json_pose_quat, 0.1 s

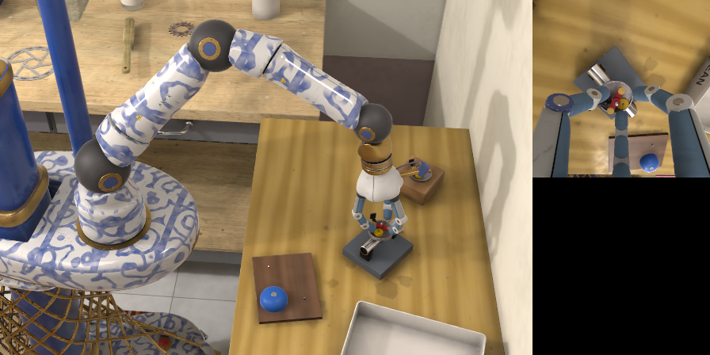R 640 67 983, 20 -6 -98, -16 -99 3, 34, tips 0 -25 146, 21 12 146, -21 13 147. Base. Camera 624 -995 2143, -15 69 -71, 98 21 0
{"arm": {"position": [0.640, 0.067, 0.983], "rotation": [0.024, 0.991, -0.081, 0.102], "gripper": 0.034, "thumb": [0.000, -0.025, 0.146], "index": [0.021, 0.012, 0.146], "middle": [-0.021, 0.013, 0.147]}, "base": [0.000, 0.000, 0.000]}

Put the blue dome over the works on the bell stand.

{"arm": {"position": [0.634, 0.062, 1.002], "rotation": [0.023, 0.992, -0.072, 0.101], "gripper": 0.061, "thumb": [0.000, -0.041, 0.146], "index": [0.035, 0.020, 0.146], "middle": [-0.035, 0.021, 0.147]}}
